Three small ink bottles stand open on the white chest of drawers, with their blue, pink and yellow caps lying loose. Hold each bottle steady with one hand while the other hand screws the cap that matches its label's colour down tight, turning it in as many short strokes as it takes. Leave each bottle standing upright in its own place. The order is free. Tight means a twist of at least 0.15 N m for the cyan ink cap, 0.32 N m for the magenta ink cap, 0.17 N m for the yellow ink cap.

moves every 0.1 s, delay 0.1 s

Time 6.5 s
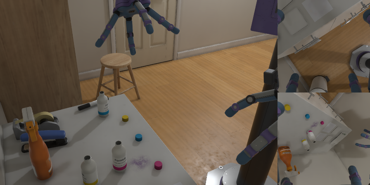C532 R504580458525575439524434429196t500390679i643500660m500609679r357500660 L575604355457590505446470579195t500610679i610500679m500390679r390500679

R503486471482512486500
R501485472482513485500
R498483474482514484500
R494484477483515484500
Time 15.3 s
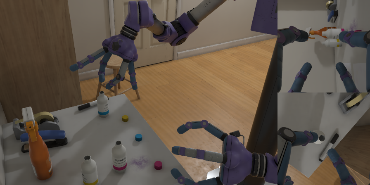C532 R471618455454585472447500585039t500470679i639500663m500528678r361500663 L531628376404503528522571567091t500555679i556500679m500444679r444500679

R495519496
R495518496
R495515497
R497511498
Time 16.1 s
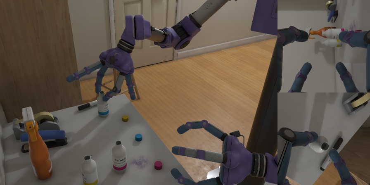C532 R468629453454584472447500585042t500469679i646500658m500531679r354500658 L531628376404503528522570567091t500555679i556500679m500444679r444500679

Rt500506500m500495500
hold
Rt500506500m500495500
Rt500506500m500494500
Rt500506500m500495500
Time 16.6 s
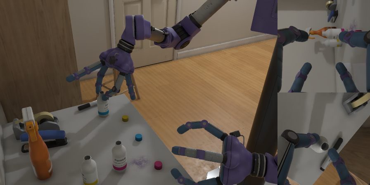C532 R468629453454584471447500585033t500475679i646500658m500527679r354500658 L531628376404503528522571567091t500555679i556500679m500444679r444500679

Rt500506500m500494500
Rt500506500m500494500
Rt500506500m500494500
Rt500502499m500496499
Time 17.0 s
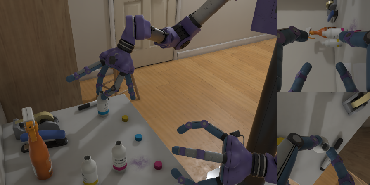C532 R468629453454584471447500585018t500483679i646500658m500520680r354500658 L531628376404503528522571567091t500555679i556500679m500444679r444500679

Rt500506496i499500501m500491495r501500501
Rt500511493i495500504m500483490r505500504
Rt500515491i491500508m500479487r509500508
R500499500
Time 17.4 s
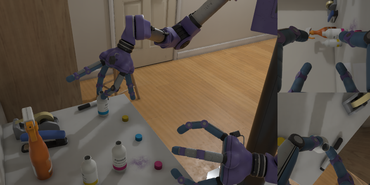C532 R468629453454584472447500585014t500484679i644500659m500518679r356500659 L531628376404503528522571567091t500555679i556500679m500444679r444500679

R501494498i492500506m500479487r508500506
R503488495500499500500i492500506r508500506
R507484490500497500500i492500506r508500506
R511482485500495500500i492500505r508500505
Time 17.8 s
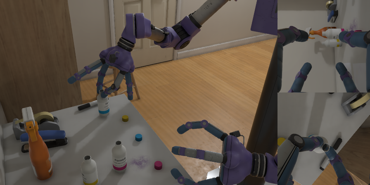C532 R468626452454584471447500585013t500485678i634500667m499518679r366500667 L531628376404503528522571567091t500555679i556500679m500444679r444500679

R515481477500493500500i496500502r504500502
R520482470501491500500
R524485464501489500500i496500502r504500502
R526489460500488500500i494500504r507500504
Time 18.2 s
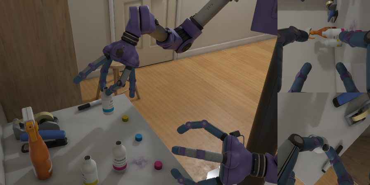C532 R475619443457584467439499579013t500485678i627500672m499518679r373500672 L531628376404503528522571567091t500555679i556500679m500444679r444500679

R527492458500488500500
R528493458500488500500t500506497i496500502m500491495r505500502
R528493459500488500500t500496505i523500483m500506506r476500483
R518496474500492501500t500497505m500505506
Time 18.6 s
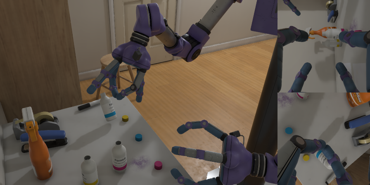C532 R486615425463584460425499567000t500492674i621500675m500507673r380500675 L531628376404503528522571567091t500555679i556500679m500444679r444500679

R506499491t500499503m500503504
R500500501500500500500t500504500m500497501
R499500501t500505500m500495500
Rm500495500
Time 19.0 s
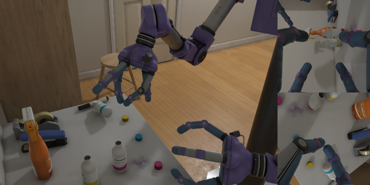C532 R491614418465584458421498561002t500490679i644500659m500512679r355500659 L531628376404503528522571567091t500555679i556500679m500444679r444500679

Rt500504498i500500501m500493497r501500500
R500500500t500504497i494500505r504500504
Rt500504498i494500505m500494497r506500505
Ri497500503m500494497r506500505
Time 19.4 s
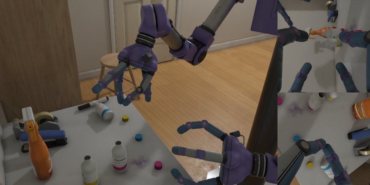C532 R491614418466584458421498561000t500493679i646500658m500509680r356500659 L531628376404503528522571567091t500555679i556500679m500444679r444500679

R497499504500497500500t500501499i505500496m500497498r503500502
R493499510500492500500t500490500i508500493m500508499r498500498
R486499518501486499500t500480500i505500496m500517500r493500495
R481499524501480499500i505500496m500519500r493500495
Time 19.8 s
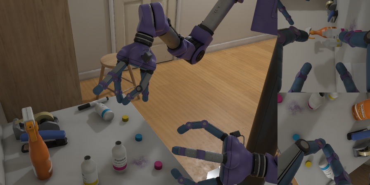C532 R490613420468584456418498557000t500491679i641500662m500510679r361500663 L531628376404503528522570567091t500555679i556500679m500444679r444500679

R477501529501476499500t500488500
R475504533502474498500
R474509534502473498500
R474512533502473498500
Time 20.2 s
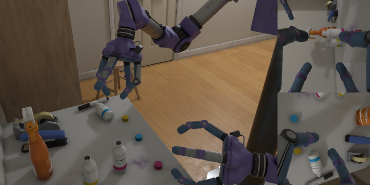C532 R481614432484586451404498528036t500472679i644500659m500527679r355500658 L531628376404503528522571567091t500555679i556500679m500444679r444500679

R474516533503473499500
R474517533504474499500r498500498
R474521532504474500500
R475524531505474501500
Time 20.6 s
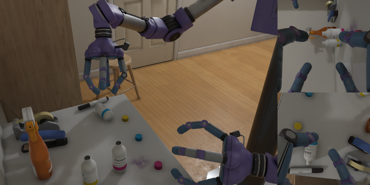C532 R473620444503588452400499492037t500472679i644500659m500528679r355500659 L531628376404503528522571567091t500555679i556500679m500444679r444500679

R477527529506475502500
R479528527506478502500
R484525522505482503500
R488519516504487503500
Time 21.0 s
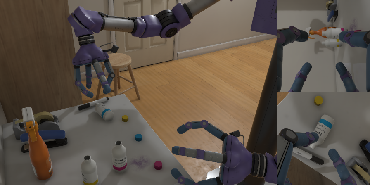C532 R462632459520591463412500452037t500472679i644500659m500528679r356500659 L531628376404503528522571567091t500555679i556500679m500444679r444500679

R493511509503493502500
R497505503502497501500
hold
hold
